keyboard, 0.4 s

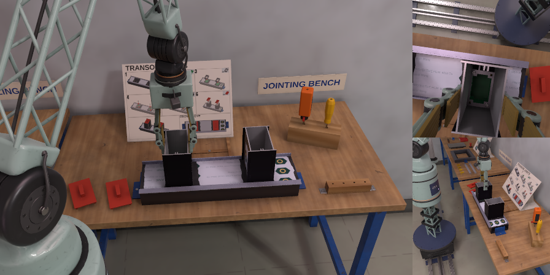R -115 803 1002, 0 100 0, -100 0 -6, 72. Base. Camera 993, -2 61 79, 100 3 0

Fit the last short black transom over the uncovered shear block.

> f4 x10
